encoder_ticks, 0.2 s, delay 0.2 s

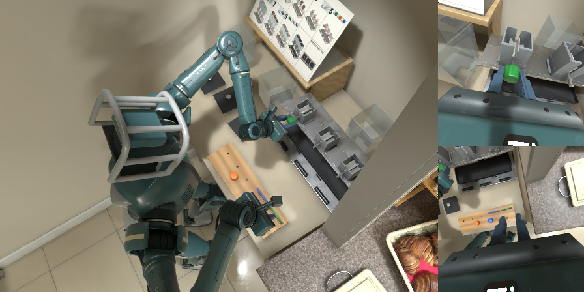R joints 149 52 -114 127 -66 69 40, 378 -144 361, 41 23 -88, 50 -87 1, 20. L joints 112 40 -130 128 -145 92 127, 490 252 180, 75 43 -51, 50 -87 0, 30. Torso joints 361. Base. Camera 342 -406 1392, -9 42 -90, 99 -1 -11
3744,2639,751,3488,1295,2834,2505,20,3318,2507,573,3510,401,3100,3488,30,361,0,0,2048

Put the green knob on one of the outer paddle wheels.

3744,2638,751,3488,1295,2834,2505,20,3318,2512,572,3498,396,3087,3477,0,361,0,0,2048
